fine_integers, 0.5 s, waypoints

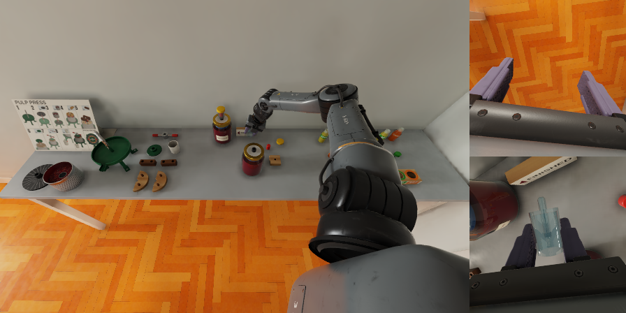R 375 -756 135, 31 -16 -94, -94 -20 -27, 37. L 564 343 150, 11 -10 -99, 8 -99 10, 94. Base. Head -68 54. Camera 188 -68 873, 22 -55 -81, -93 -38 0
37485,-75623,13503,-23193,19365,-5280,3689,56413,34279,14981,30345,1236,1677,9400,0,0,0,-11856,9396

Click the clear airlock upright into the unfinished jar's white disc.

36490,-72799,17993,-15795,21555,-4473,2824,56400,34268,14972,30350,1236,1677,9400,-5,-5,-2,-11852,9397
